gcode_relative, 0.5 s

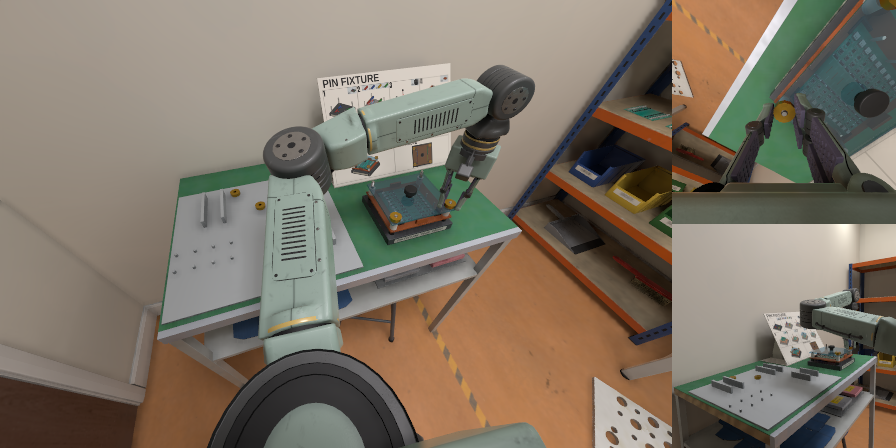R 617 -376 93, 0 0 -100, 69 72 -1, 25. Base. Camera 233 -15 504, 66 -13 -74, -19 -98 0

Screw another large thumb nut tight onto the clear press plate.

G91 G1 X-0.2 Y0.4 Z-0.1 A0.0 B0.2 C-0.4 S36.1
